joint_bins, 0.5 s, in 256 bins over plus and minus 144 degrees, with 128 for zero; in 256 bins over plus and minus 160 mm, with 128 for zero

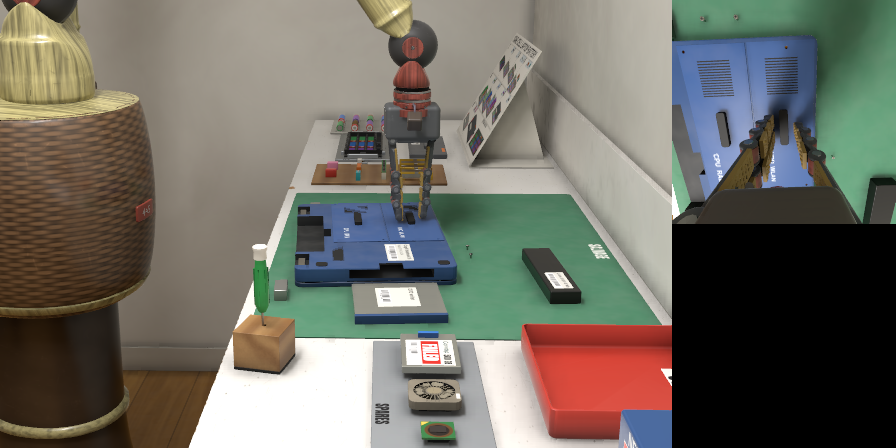R joints -10 36 33 76 1 35 -96, 652 114 57, 0 0 -100, 96 27 0, 28. Torso joints 299. Base. Camera 939 -1522 511, -24 93 -28, 97 25 -1

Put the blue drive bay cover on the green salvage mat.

128 129 128 128 128 128 128 1 128 128 128 128
